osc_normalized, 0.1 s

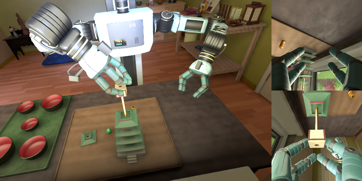R 600 -51 328, 5 61 -79, -100 7 0, 26, tips 18 -21 131, 19 22 131, -19 7 126, -19 -7 127. L 499 218 169, 35 -51 -79, 82 57 -1, 52, tips 18 34 131, 19 -34 131, -19 -34 131, -19 34 131. Base. Camera 943 -47 567, -78 6 -62, 14 99 -8

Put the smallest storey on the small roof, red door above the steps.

[-0.001, 0.001, -0.058, 0.000, 0.000, 0.000, 0.79, 0.000, 0.000, 0.000, 0.000, 0.000, 0.000, 0.000, 0.000, 0.000, 0.000, 0.000, 0.000, 0.000, 0.000, 0.000, 0.000, 0.000, 0.000, 0.08, 0.000, 0.000, 0.000, 0.000, 0.000, 0.000, 0.000, 0.000, 0.000, 0.000, 0.000, 0.000, 0.000, 0.000, 0.000]
